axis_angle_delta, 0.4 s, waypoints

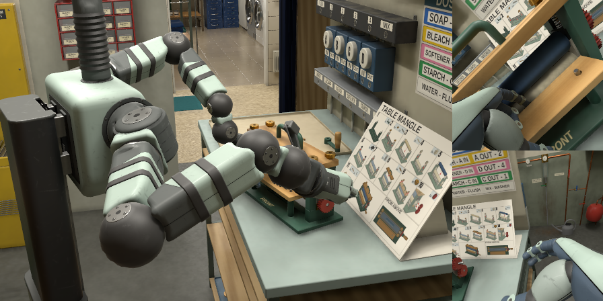R 354 -402 1144, 35 73 -59, 82 -54 -18, 57, tips 12 4 104, 20 74 105, 5 74 105, -8 34 55. L 518 33 948, 11 -14 -98, -99 3 -12, 39, tips 12 -4 105, 18 -81 105, 5 -30 61, -11 -81 101. Base. Camera -263 -1121 1605, 45 81 -38, 87 -50 -3

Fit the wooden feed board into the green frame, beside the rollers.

right position: 1.0 0.6 0.0; rotation: -0.89 0.43 -0.14 1.9; gripper: 5.7; thumb: 0.0 0.0 0.0; index: 0.0 0.0 0.0; middle: -0.1 0.0 0.0; ring: 0.0 0.0 0.0
left position: 0.0 0.1 0.0; rotation: -0.19 -0.98 0.00 0.6; gripper: 3.9; thumb: 0.0 0.0 0.0; index: 0.0 -0.1 0.0; middle: 0.0 0.0 0.1; ring: 0.1 0.2 0.2
base: 0.0 0.0 0.0
